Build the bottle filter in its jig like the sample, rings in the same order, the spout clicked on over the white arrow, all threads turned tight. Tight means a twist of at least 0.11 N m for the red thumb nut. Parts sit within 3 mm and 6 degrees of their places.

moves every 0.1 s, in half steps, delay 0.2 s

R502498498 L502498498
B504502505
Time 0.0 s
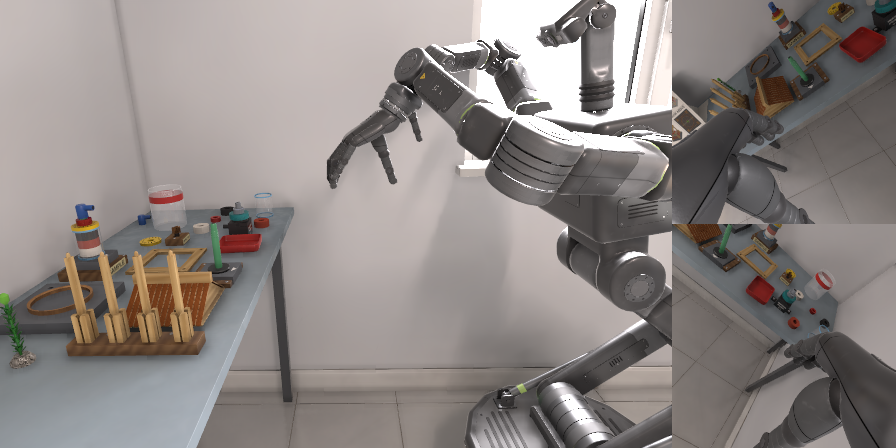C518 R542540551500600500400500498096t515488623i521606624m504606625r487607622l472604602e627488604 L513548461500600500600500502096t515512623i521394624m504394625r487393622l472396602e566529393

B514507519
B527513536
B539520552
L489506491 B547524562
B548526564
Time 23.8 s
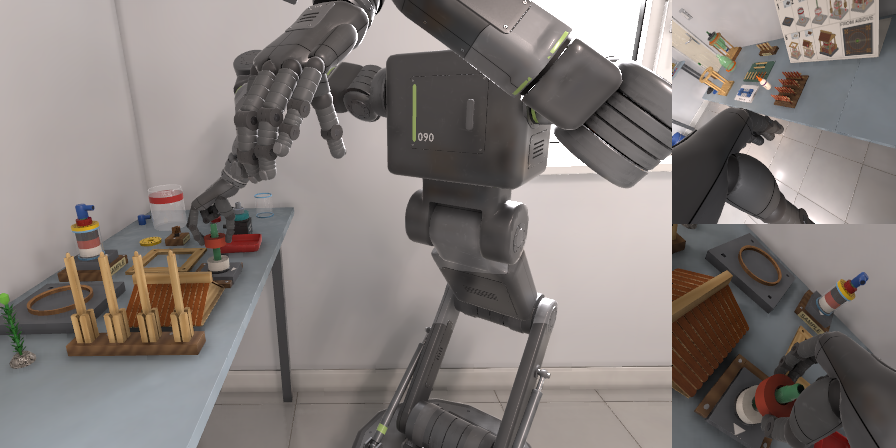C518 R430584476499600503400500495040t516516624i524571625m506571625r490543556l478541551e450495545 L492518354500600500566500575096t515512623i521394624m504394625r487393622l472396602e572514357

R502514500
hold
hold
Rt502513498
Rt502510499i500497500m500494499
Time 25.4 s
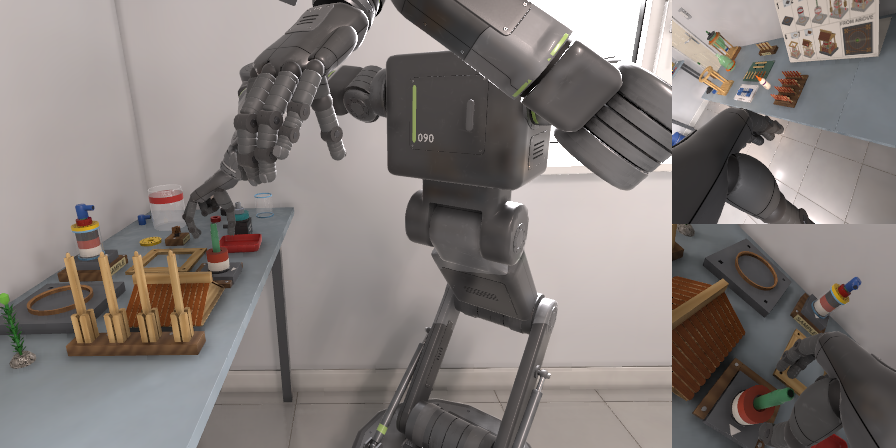C518 R430575476499600503400500495062t514507625i524584626m506584626r490542558l479539554e453503552 L492519354500600500566500575096t515512623i521394624m504394625r487393622l472396602e572514357

hold
Rl500500502
Rr500500501
Rl501500502
hold
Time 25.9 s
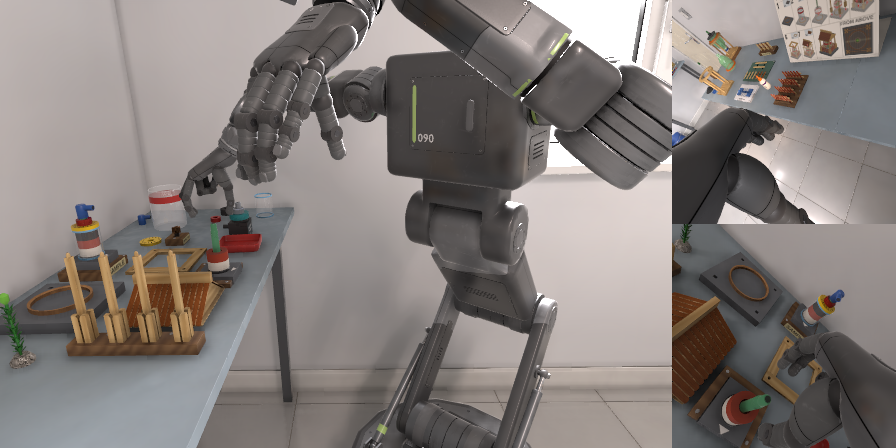C518 R431566476499600503400500495063t515507625i524585626m506586626r490540565l478539558e455509555 L492519353500600500566500575096t515512623i521394624m504394625r487393622l472396602e572514357

hold
R500496500
Re498498500
Re500480498 Le500498498
Re497458492
Re499444492
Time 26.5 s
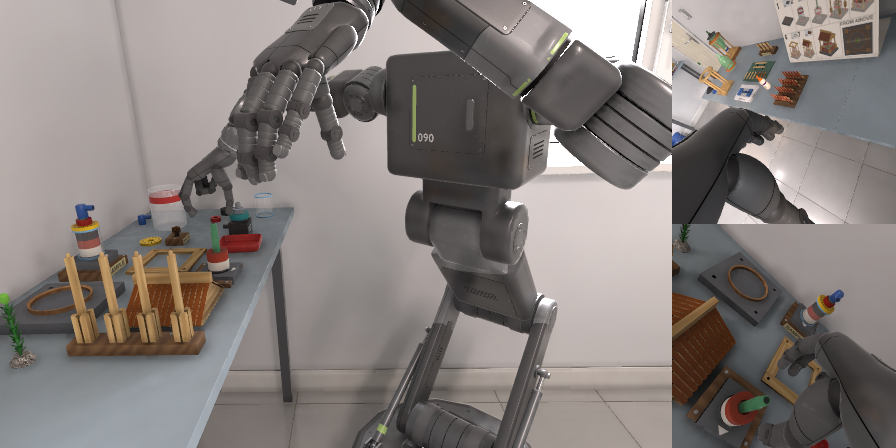C518 R430566476499600503400500495063t515507625i524585626m506586626r490540566l479539559e455509555 L492519354500600500566500575096t515512623i521394624m504394625r487393622l472396602e572514357

R504496500
Re500484498
hold
hold
hold
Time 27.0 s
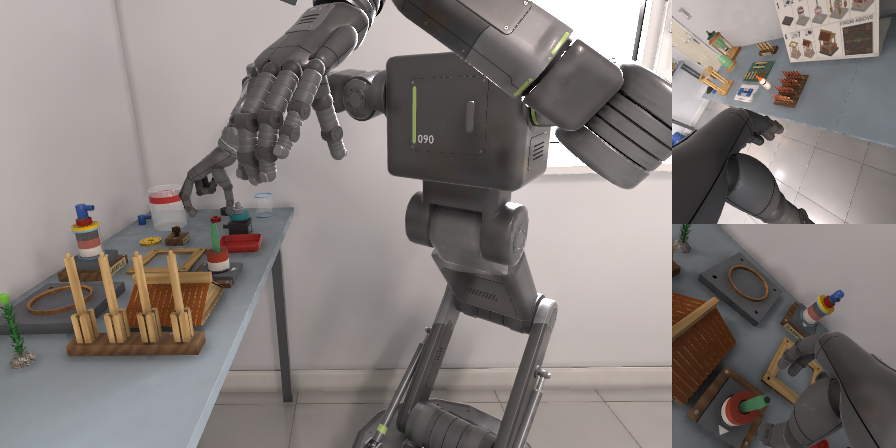C518 R430566476499600503400500495063t515507625i524585626m506586626r490540566l479539559e455500554 L492519354500600500566500575096t515512623i521394624m504394625r487393622l472396602e572514356

R496500520500508500500t500498500i500503500m500503500e508474503
R490502543500518500500t500495500i500506500m500505500
R483502574500532502500i500505500
R477506603500546500500
R471506623498554500500
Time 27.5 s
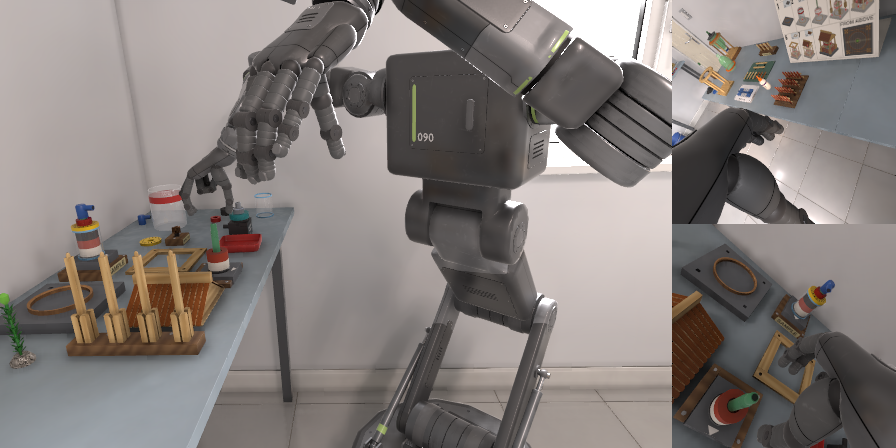C518 R429567482500600503400500503070t515505625i524589626m506589626r490540566l479539559e457493555 L492519354500600500566500575096t515512623i521394624m504394625r487393622l472396602e572514357

R470508629500556500500
R470510631500558502500
R472510631500558502500
R474508627502556500500
R474508627502556500500
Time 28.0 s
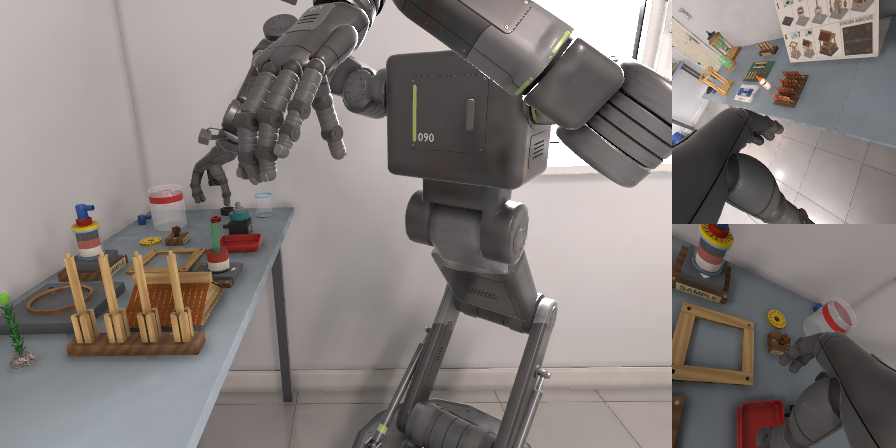C518 R421569515500600501414500551073t515503625i524591626m506590626r490540566l479539559e468474558 L492519354500600500566500575096t515512623i521394624m504394625r487393622l472396602e572514357

R474508627500556500500
R474510629500556500500
R474510629502556500500
R476512627502556502500
R476514627502556502500
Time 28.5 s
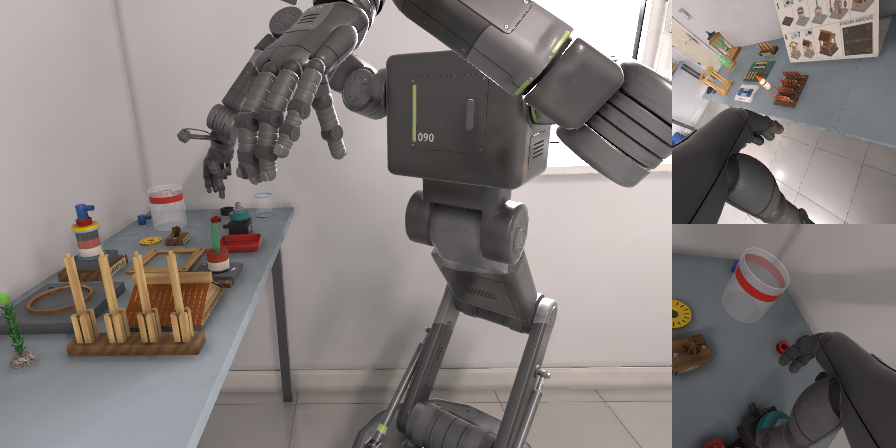C518 R414573549501600500450500587073t515503625i524591626m506590626r490540566l479539559e473470560 L492519354500600500566500575096t515512623i521394624m504394625r487393622l472396602e572514357

R476516627502556502500
R478520625500554500500
R480524624500554500500
R479532620502552502500
R482540610502548502500
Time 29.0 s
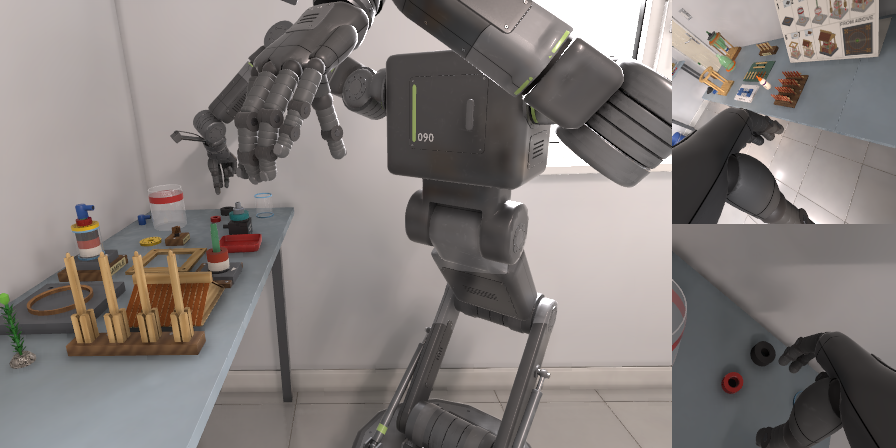C518 R407578583501600499499501600073t515503625i524591626m506590626r490540566l479539559e469477561 L492519354500600500566500575096t515512623i521394624m504394625r487393622l472396602e572514356

R488542582502536502500
R493540549502522502500
R498526520502510500500
hold
R502498500
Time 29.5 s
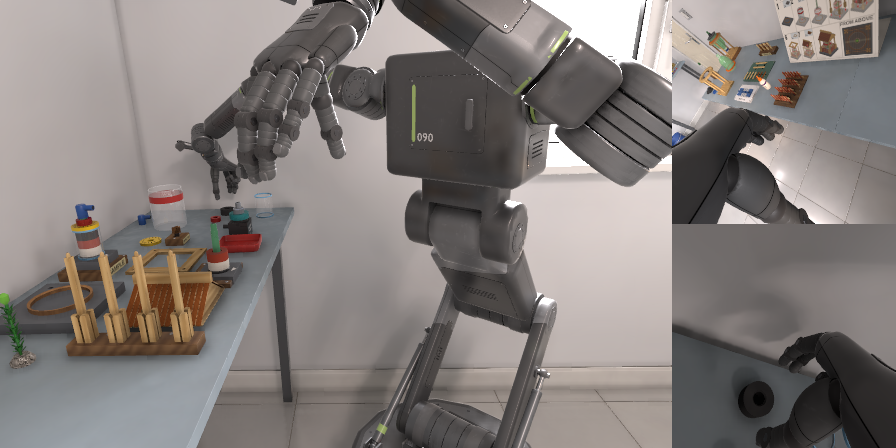C518 R404589605500600500532500595073t515503625i524591626m506590626r490540566l479539559e461497561 L492519354500600500566500575096t515512623i521394624m504394625r487393622l472396602e572514356

hold
Rm500499500
R502506498t500503500i500496500m500495500
R502516500500500502500
R502528500t500504500i500496500m500495500
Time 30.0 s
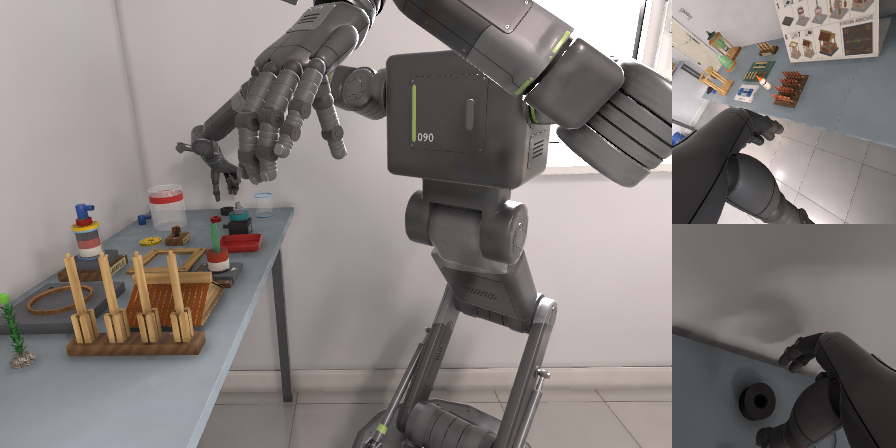C518 R404589606501600500532500595073t515503625i524591626m506590626r490540566l479539559e460500561 L492519354500600500566500575096t515512623i521394624m504394625r487393622l472396602e572514356

R502538502500500502500t500503500i500496500m500495500
R504542500t500503500i500496500m500495500
R502540500t500503500i500496500m500495500
R502530498t500504500i500495500m500494500
R502518498i500495500m500494500
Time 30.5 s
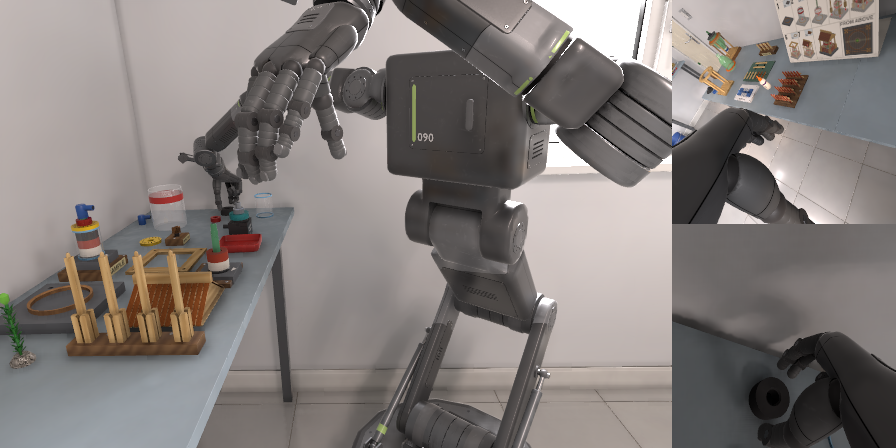C518 R404599606500600500532500595060t515508625i524584626m506582626r490540566l479539559e459505560 L492519354500600500566500575096t515512623i521394624m504394625r487393622l472396602e572514356

R502506500t500504500i500495500m500494500
Rt500504500i500495500m501494500
Rt500504500i500494500m501494500
Rt500504500i500494500m500494500
Rt499500500i500494500m500498500
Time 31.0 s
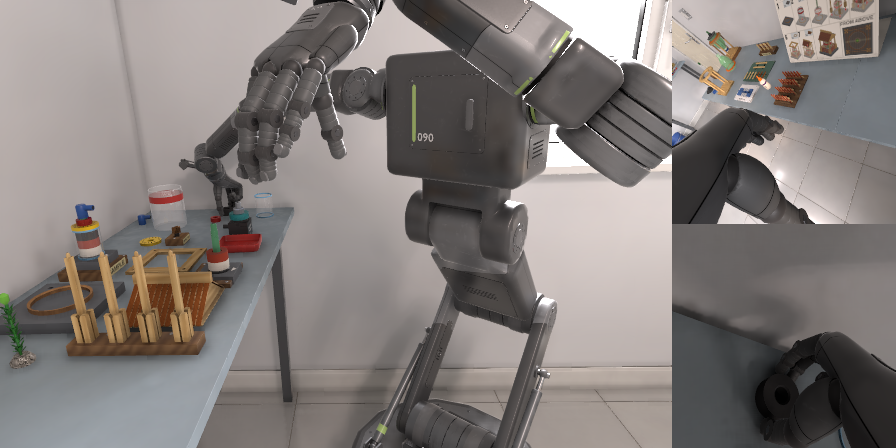C518 R404603606500600500532500595046t515513625i524576626m506573626r490540566l479539559e458510559 L492519354500600500566500575096t515512623i521394624m504394625r487393622l472396602e572514356

Ri500494500m500499499
Ri500494500
Rt500503500i500499500m500497499
Rt501509499i499498499m500496499r500500499l500500499
R502480498t502514499i499497499m500494499r500500497l500500498
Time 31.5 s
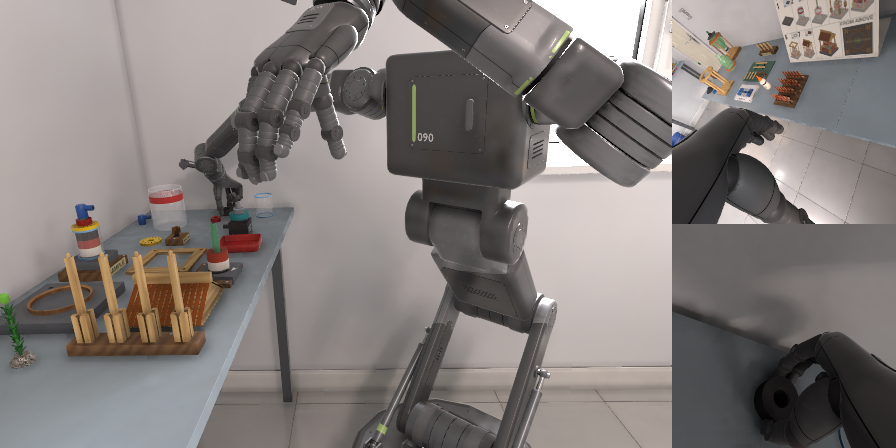C518 R404603606500600500532500595043t514512625i524568626m507570625r490540566l479539559e458510559 L492519354500600500566500575096t515512623i521394624m504394625r487393622l472396602e572514356

R502458498t502515498i499495498m500494498l501500497
R505432486500494500500i499494499m499493498r500500497
R511414467500484500500t500513498i499493498m499492497r500500497l501501497
R516412440500468500500r500500497
R522422412500452500500
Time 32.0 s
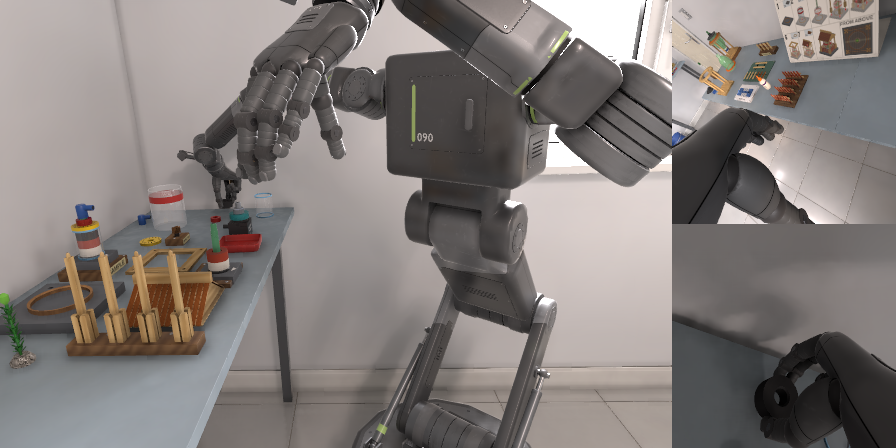C518 R404593604500600500529500596040t516515625i524570625m506570626r490540563l479539556e460503560 L492519354500600500566500575096t515512623i521394624m504394625r487393622l472396602e572514356

R528438389500440500500t500514498m500493498r500500497l500500498
R530452375500434500500
R532464364498430498500
R533472362498426498500i500494499r500501498l500501498
R533476360498424498500
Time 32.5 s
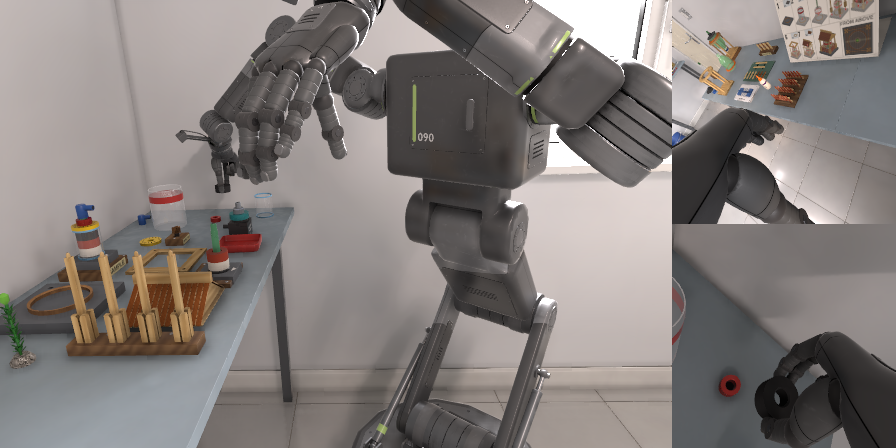C518 R410576578499600501481499598040t515514624i523569625m506569625r490540559l479540553e471474561 L492519354500600500566500575096t515512623i521394624m504394625r487393622l472396602e572514356

R533478362498426498500
R535480358498426498500r499501499l500501499
R533480362498426500500
R533480362498426500500
R531478362500426500500r500502499e499494492
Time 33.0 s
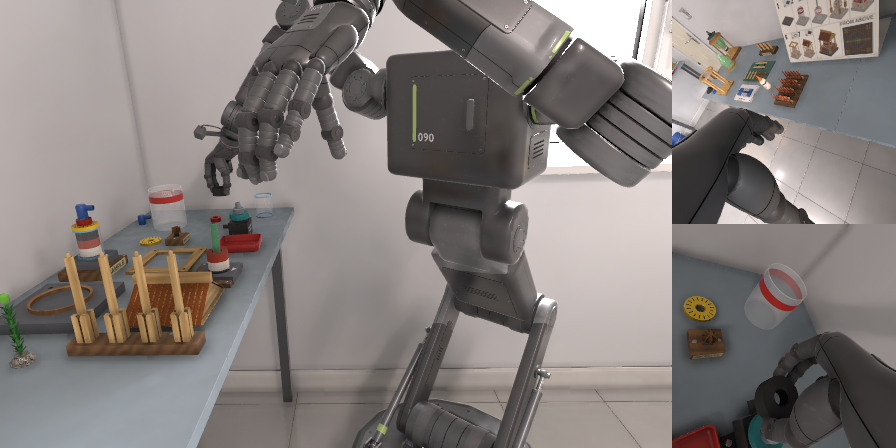C518 R418570541500600500423500564040t515514624i524569625m506569625r490541557l478541551e478463559 L492519354500600500566500575096t515512623i521394624m504394625r487393622l472396602e572514357

R531478360500426500500e491496487
R533478362500426498500
R532480364498428498500
R532480366498428498500
R526482387498438500500
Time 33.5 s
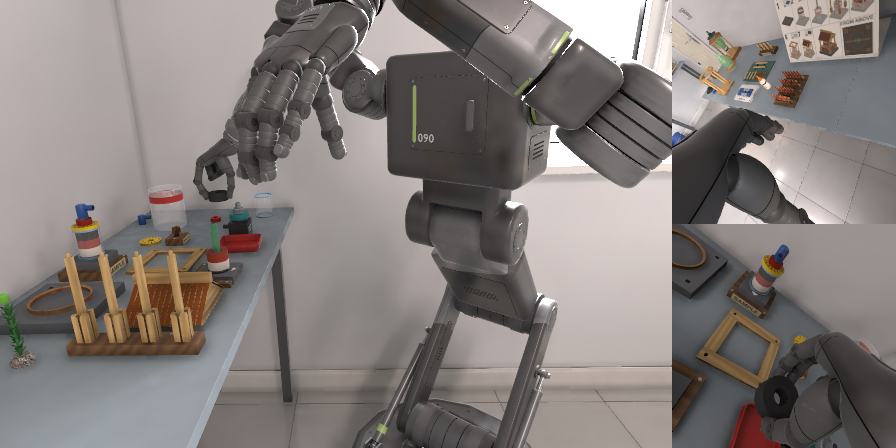C518 R426564505500600500400500501040t515514624i524569625m506569625r490543556l478542551e477462557 L492519354500600500566500575096t515512623i521394624m504394625r487393622l472396602e572514356

R520486416498456500500e476502478
R511492451498474500500
R506496477
hold
hold
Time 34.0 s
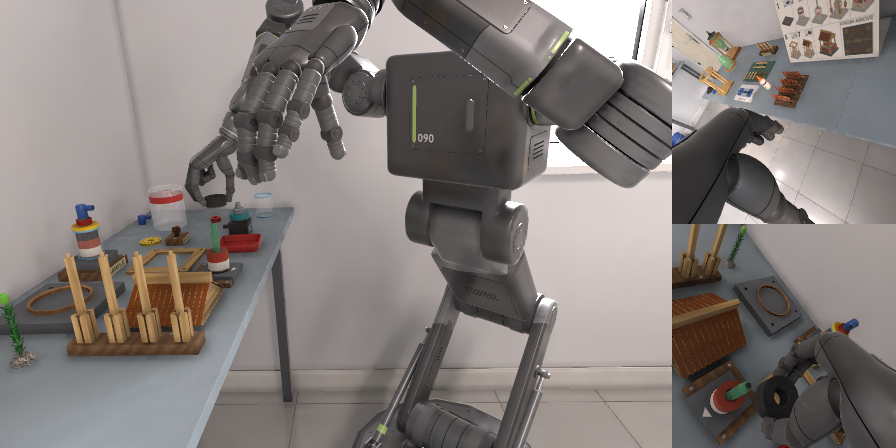C518 R431561483500600500408499460040t515514624i524569625m506569625r490543556l478542551e471463552 L492519354500600500566500575096t515512623i521394624m504394625r487393622l472396602e572514357

hold
hold
R500508484502500500500
R499522470
R497534466502500502500
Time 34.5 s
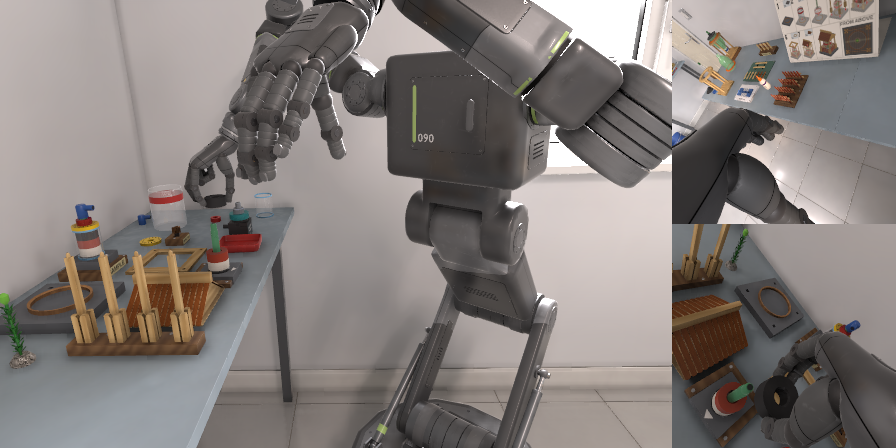C518 R431561482500600499408499460040t515514624i524569625m506569625r490543556l478542551e471464552 L492519354500600500566500575096t515512623i521394624m504394625r487393622l472396602e572514357

R498538474502500502500
R501534486
R502528496
R504532500
R504542500e480548502
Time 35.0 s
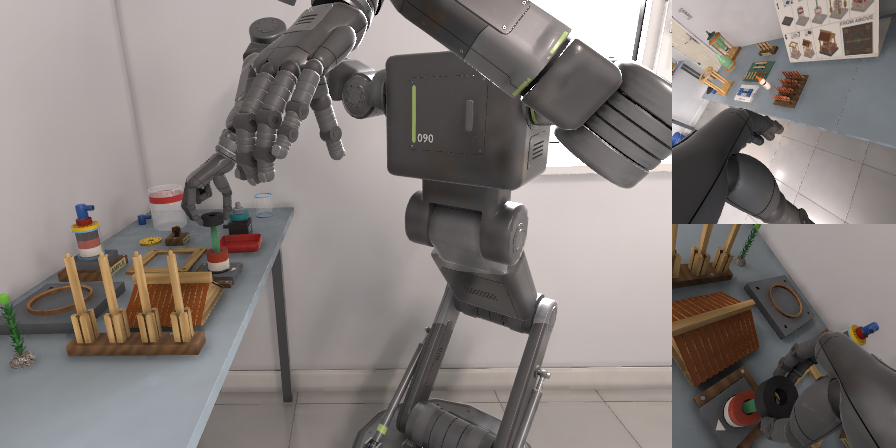C518 R430571476500600501408500460040t515514624i524569625m506569625r490543556l478542551e460476550 L491519354500600500566500575096t515512623i521394624m504394625r487393622l472396602e572514357

R502552500e480560504
R502556500e483568508
R502546500
R502528500
R504512500
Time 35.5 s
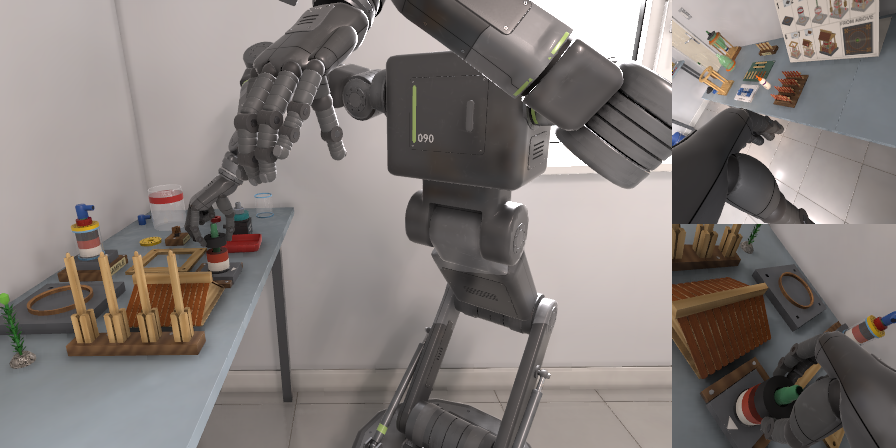C518 R430584476500600501408500460040t515514624i524569625m506569625r490543556l478542551e455490552 L492519354500600500566500575096t515512623i521394624m504394625r487393622l472396602e572514356

hold
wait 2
Rt500510499i499495499m500494498
Rt500503500i500498500m500498500
R502496500t500499500i500501500m500501500
R502490500t500499500i500502500m500502500
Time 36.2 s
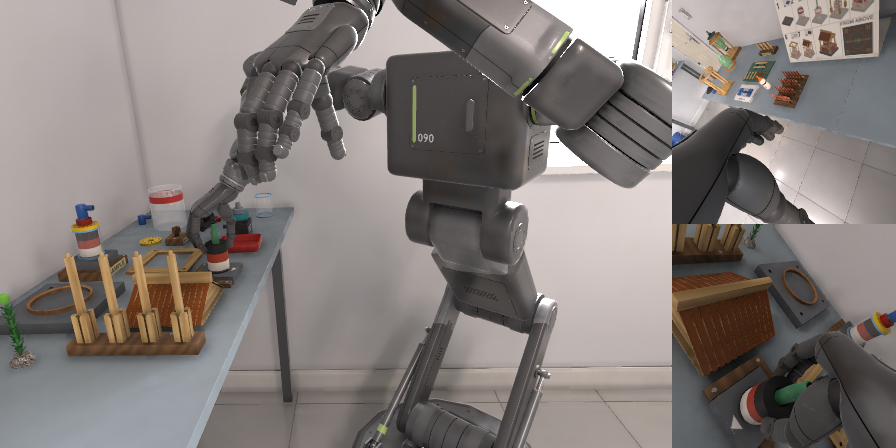C518 R430586476499600501408500460040t515514624i524569625m506569625r490543556l478542551e455496553 L492519354500600500566500575096t515512623i521394624m504394625r487393622l472396602e572514356

R502472500t500499500i500502500m500502500
R502448500t500498500i500503500m500502500
R504420498t500495500i500507500m500507500r500499501l500499501
R502402502t500491500i500514500m500514500r500499502
R498412516502508500500t500487500i500518500m500518500r500498506l500499504e547396490
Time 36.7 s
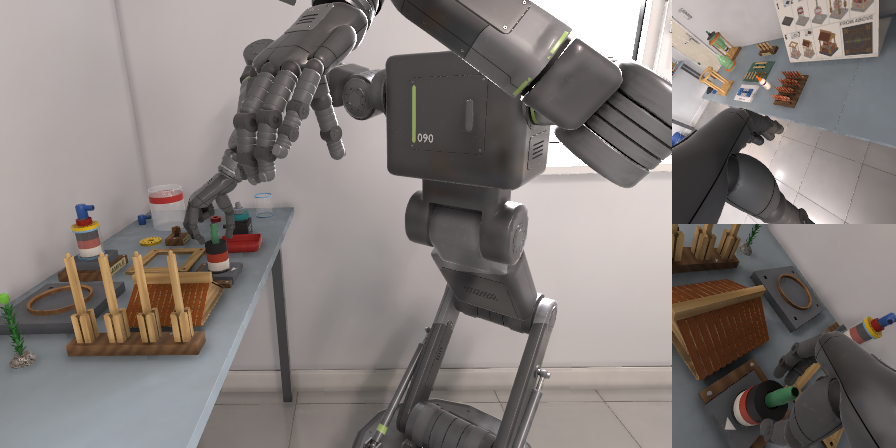C518 R430579476499600501408500460046t515511624i524572626m506572626r490543556l478542551e456488552 L492519354500600500566500575096t515512623i521394624m504394625r487393622l472396602e572514357

R489432537500522500500t500485500i499519500m500519500r500499504l500499503e550418495
R477462572500542500500t500490500l501499506e549446509
R466482606500560500500t500497500r500498503e546464518
R466502628500574500500t500503500r500498503l501499504e536478519
R468512636500578500500r500499503l500500502e526488516
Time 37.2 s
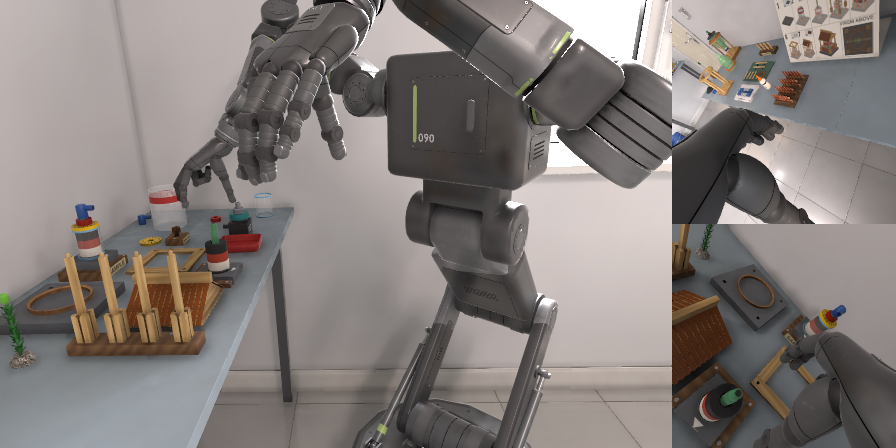C518 R426562487499600501402500481088t515493625i524596626m506596626r490541561l478540556e467466551 L492519353500600500566500575096t515512623i521394624m504394625r487393622l472396602e572514357

R477518637502580500500r500500502e517494512
R483518638502582500500l500500501e513496509
R493520637502582500500r500501501e507498505
R499520637502582502500r500501501e505502506
R505520636502580502500e503504506
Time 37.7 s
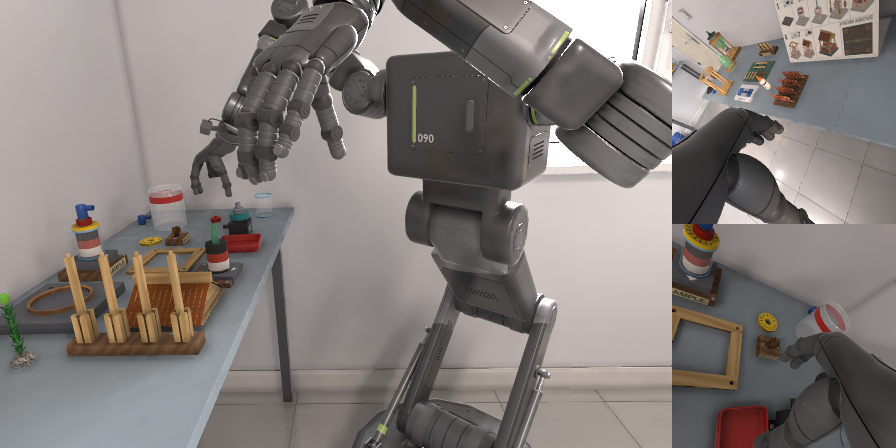C518 R420566523501600500413501550085t515497625i523597626m506597626r490539565l479539560e475462555 L492519354500600500566500575096t515512623i521394624m504394625r487393622l472396602e572514356

R513520637502580500500e499506506
R521518637502580500500e497508506
R529520634502580500500e497512508
R537520633502582500500
R542520631500580500500
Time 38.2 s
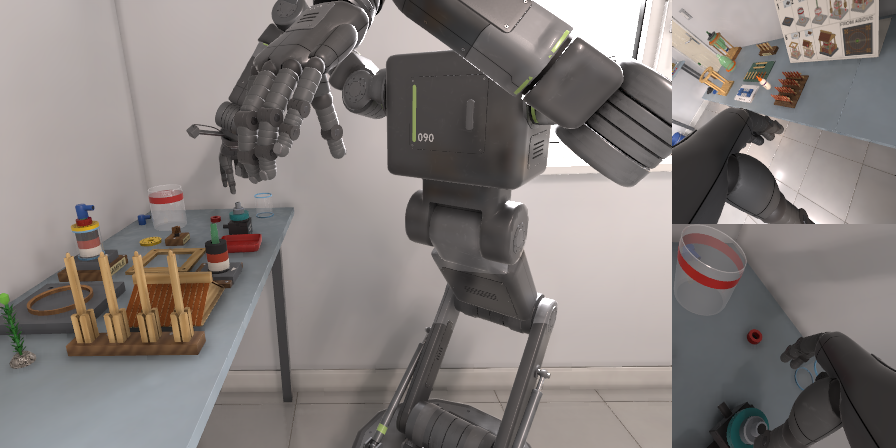C518 R423572559501600499470501595085t515497625i523597626m506597626r490540566l479539560e476463557 L492519354500600500566500575096t515512623i521394624m504394625r487393622l472396602e572514357

R548518628500578500500
R549516616502570500500
R542512586502552500500
R531508557502536500500
R517500529502520500500
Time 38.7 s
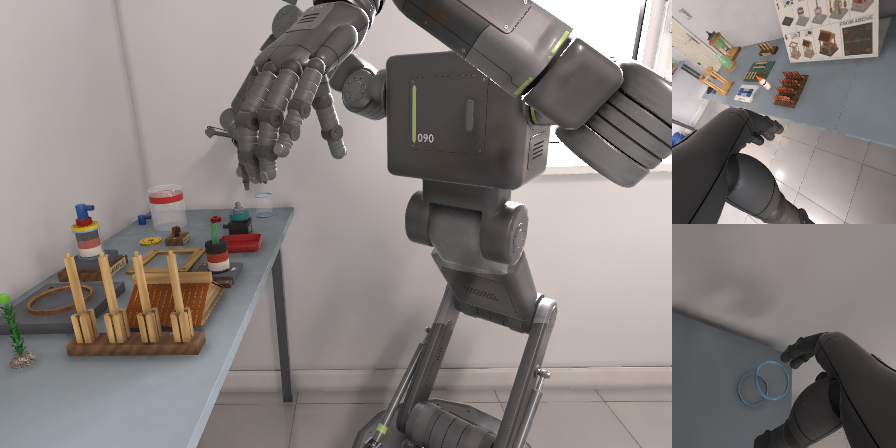C518 R434577592500600499537501593085t515497625i523597626m506597626r490540566l479539560e476468560 L492518354500600500566500575096t515512623i521394624m504394625r487393622l472396602e572514356

hold
hold
R500498498
R500500498t500502500i500498500m500498500
R502510500t500504500i500496500m500496500
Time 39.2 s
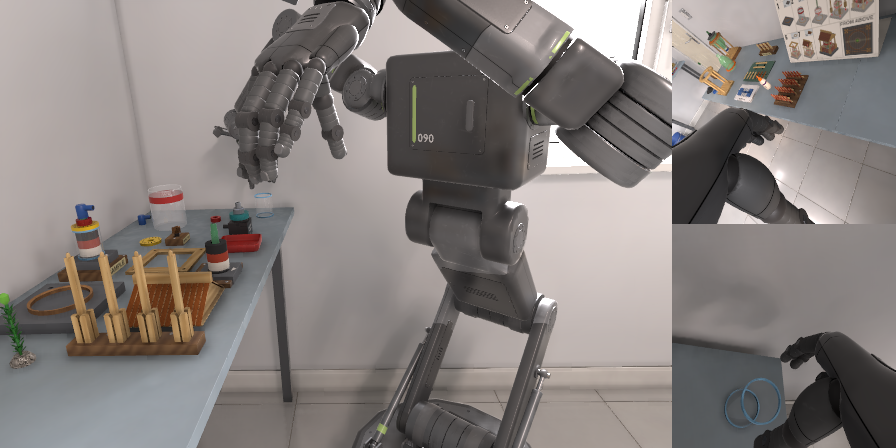C518 R437578597500600500548500587085t515497625i523597626m506597626r490540566l479539560e475470562 L492519354500600500566500575096t515512623i521394624m504394625r487393622l472396602e572514356

R502522500m500496500
R502536498t500503500i500496500m500495500
R502546498t500503500i500496500m500495500
R502546498t500503500i500496500m500495500
R502542498t500503500i500496500m500495500
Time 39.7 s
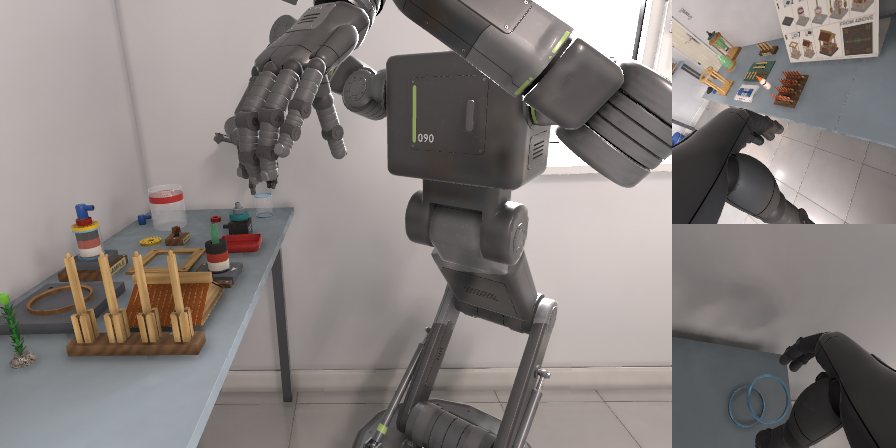C518 R437584597500600500548500588076t515501625i523592626m506592626r490540566l479539560e473473562 L492519354500600500566500575096t515512623i521394624m504394625r487393622l472396602e572514356

R500530498t500503500i500496500m500495500
R502516500t500503500i500496500m500495500
R502506500t500503500i500496500m500495500
Rt500503500i500496500m500495500
Rt500503500i500496500m500495500
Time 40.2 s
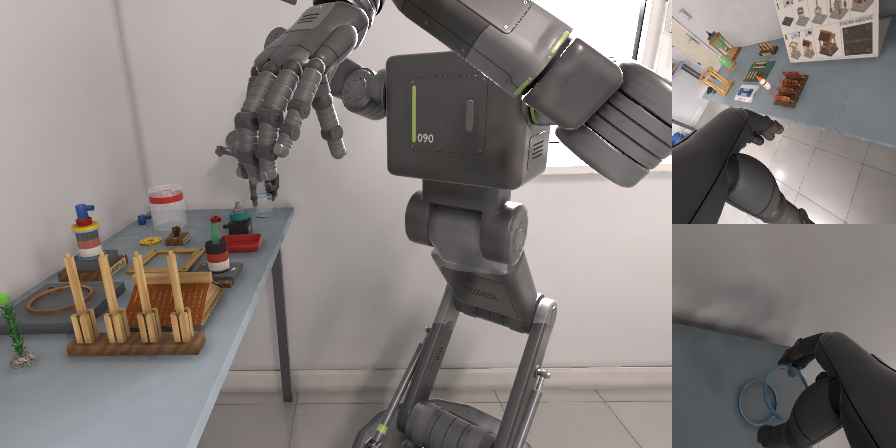C518 R437593597500600500548500588064t515505625i523585626m506584626r490540566l479539560e469480562 L492519354500600500566500575096t515512623i521394624m504394625r487393622l472396602e572514356

Rt500503500i500496500m500495500
Rt500504500i500496500m500494500
Rt500499500i500495500m500499500
Ri500495500
Ri500495500
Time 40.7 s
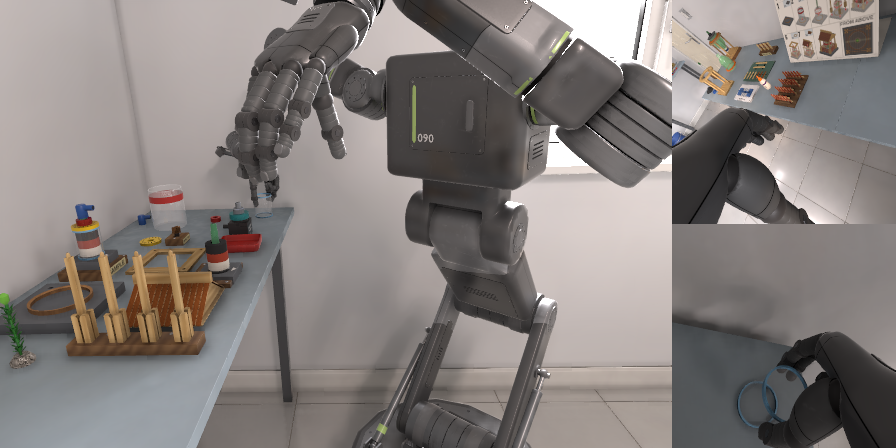C518 R437593597500600500548500588055t515508625i523579626m506578626r490540566l479539560e469481562 L492519354500600500566500575096t515512623i521394624m504394625r487393622l472396602e572514356

R500492498t500504500i500499500m500497499l500500499
R502474498t501508500m500496499r500500497l500500497
R502450498m500496499l501500497
R502416498i500497499r500500497
R500394496500498500500m500496499r500500497l501501498
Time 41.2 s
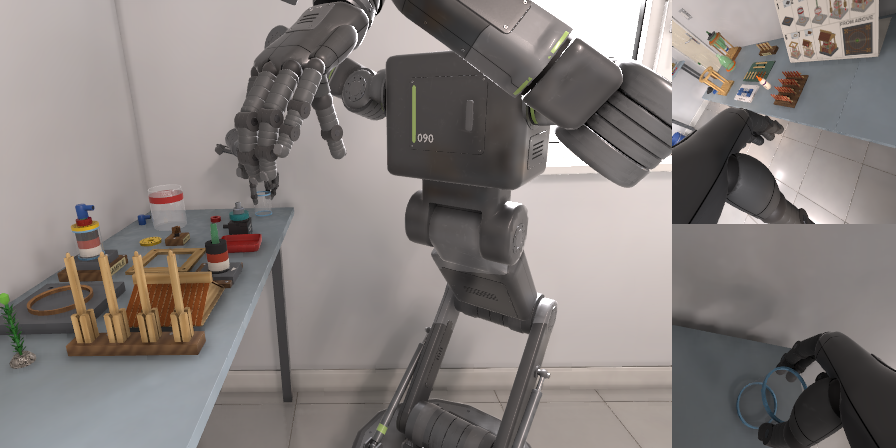C518 R437590597500600500548500588054t515508625i523577626m506577625r490540564l478539558e470479562 L492519354500600500566500575096t515512623i521394624m504394625r487393622l472396602e572514356

R494394480500488500500l500500498
R484408461500476500500t500506500r500501498l500500498
R469426429500458500500
R458438399500442500500
R454456378500428500500r499501498l500501499
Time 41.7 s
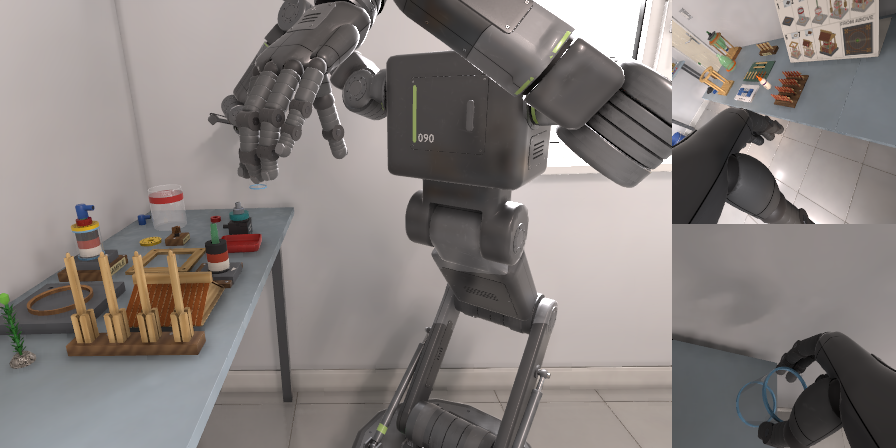C518 R435566592500600500537500593053t515508625i524576625m506576625r490541560l479539555e480463560 L492518354500600500566500575096t515512623i521394624m504394625r487393622l472396602e572514356

R458470371500424500500
R463482367500422500500
R471490366498420500500
R479494365498420500500e503506508
R485494365498420500500e502522526
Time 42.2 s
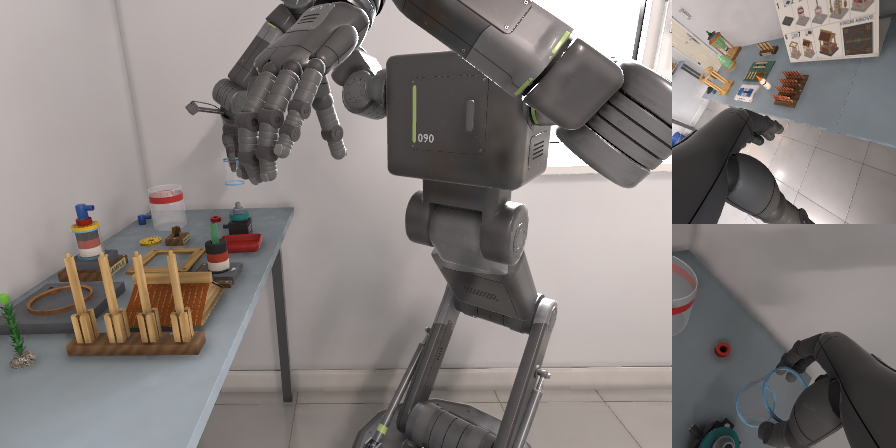C518 R423557559500600501471499596053t515509625i524576625m506576625r490542559l478540554e484454553 L492519354500600500566500575096t515512623i521394624m504394625r487393622l472396602e572514356

R493496364498420500500e496524522
R499496365498420500500
R507494363498420500500
R515494362498420500500
R523496361498420500500
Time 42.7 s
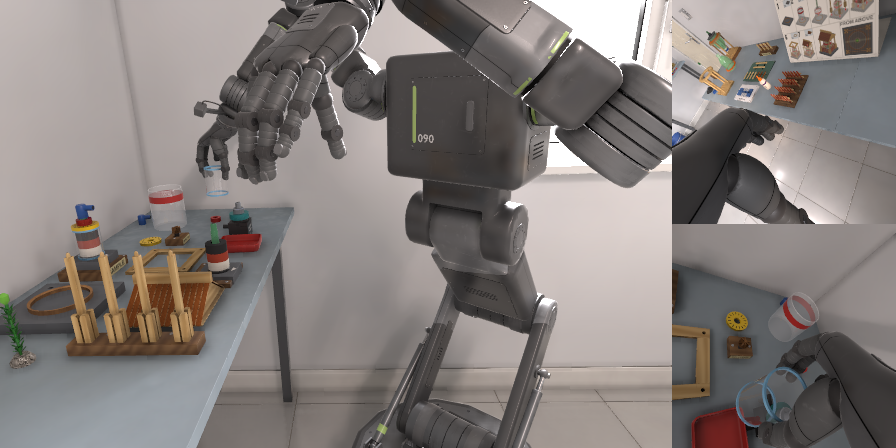C518 R420556524500600500414500552052t515509625i524576625m506576625r490542559l478540554e483457556 L492519354500600500566500575096t515512623i521394624m504394625r487393622l472396602e572514356

R528496365498422500500
R534496368498422498500e462518485
R537496378498428498500e462516479
R533498404498446500500e466514481
R526498435498464500500e475514486
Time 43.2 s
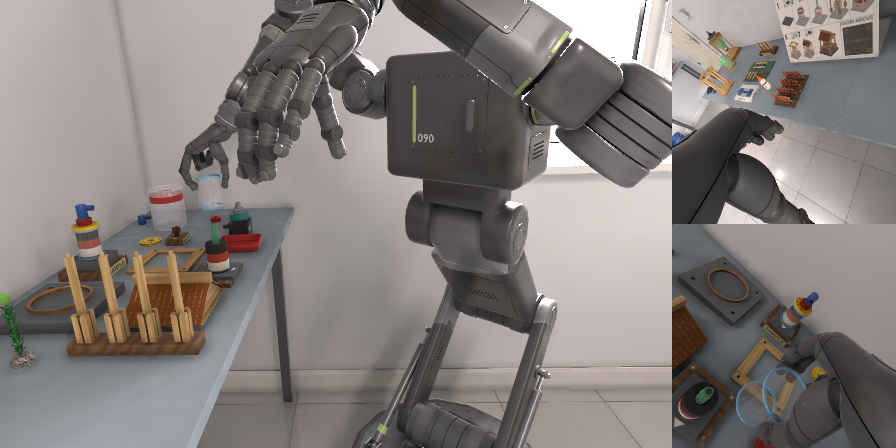C518 R427555488500600500402500482052t515509625i524576625m506576625r490542559l478540554e475461554 L492518354500600500566500575096t515512623i521394624m504394625r487393622l472396602e572514356

R513498469498482498500e487508495
R505498489
hold
R502498500500500500500
hold
